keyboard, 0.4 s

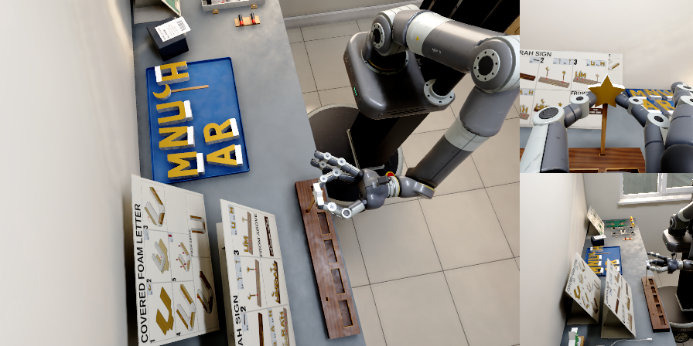R 179 927 281, -99 -3 -13, -13 0 99, 30, tips 0 -28 176, 30 109 169, 0 25 178, -30 110 169. Base. Camera 1125, 0 94 35, 100 0 0

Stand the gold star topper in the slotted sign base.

> f2 s1 x15
